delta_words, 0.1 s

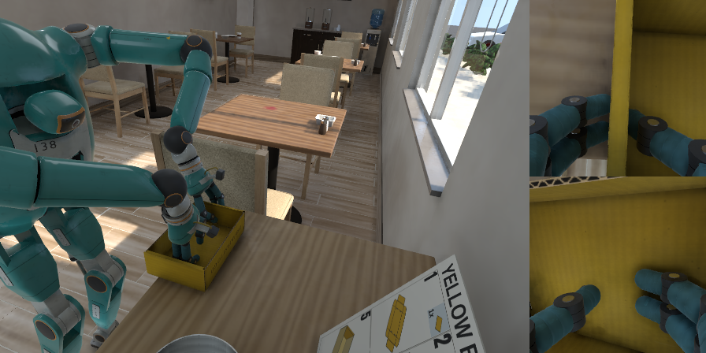R -136 527 578, 11 93 36, -29 37 -88, 26, tips 0 -22 145, 12 21 147, -12 21 147. L -105 528 706, 41 90 -14, -31 -1 -95, 4, tips 0 10 143, 12 -11 145, -12 -11 145. Base. Camera 553, 3 48 87, 100 -6 0

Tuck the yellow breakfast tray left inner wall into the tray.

R left 2 up 17 near 2 tipaway 1 close 9t500505500i500496501m500495501 L right 1 up 1 near 1 close 4t500495499i500506499m500507498 B500500500
